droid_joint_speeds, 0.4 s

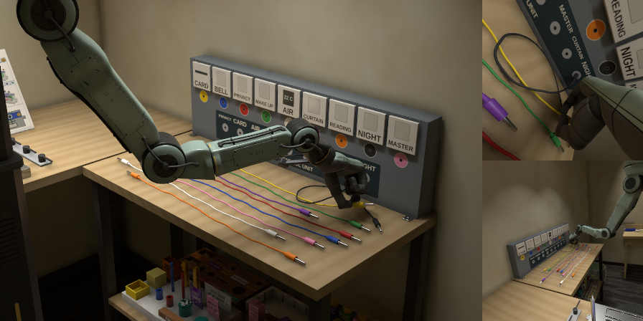R joints 25 26 74 2 -55 -42, 715 -298 834, 6 -44 -90, 99 14 0, 0, tips 22 46 128, 25 65 131, 8 53 77, -13 50 69. Torso joints 666. Camera -502 -1263 1620, 60 70 -39, 76 -66 0

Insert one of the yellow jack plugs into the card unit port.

[-0.06, -0.05, 0.21, 0.06, -0.17, -0.05, 1.00, 0.000, 0.000, 0.000, 0.000, 0.000, 0.000, 0.000, 0.000, 0.000, -0.003, 0.005, -0.002, 0.000]
